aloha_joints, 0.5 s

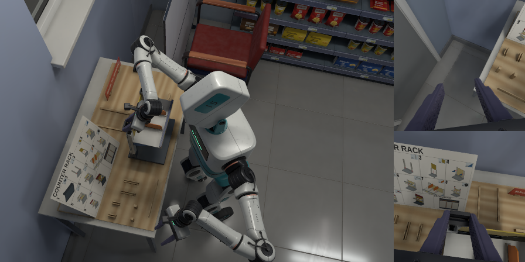R joints 134 37 -100 122 -79 101 114, 409 -198 364, 42 -31 -86, -58 -81 1, 37. L joints 125 76 -105 132 -96 82 57, 440 305 289, 50 1 -86, 1 -100 0, 60. Torso joints 384. Base. Camera 490 534 1792, -23 -37 -90, -91 40 7
[2.187, 1.322, -1.824, 2.296, -1.671, 1.439, 0.987, 0.47, 2.346, 0.651, -1.744, 2.130, -1.380, 1.767, 1.989, 0.29, 0.384, 0.000, 0.000, 0.000]

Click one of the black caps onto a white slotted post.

[2.185, 1.324, -1.825, 2.297, -1.672, 1.437, 0.986, 0.47, 2.338, 0.609, -1.763, 2.147, -1.378, 1.724, 2.037, 0.21, 0.384, 0.000, 0.000, 0.000]
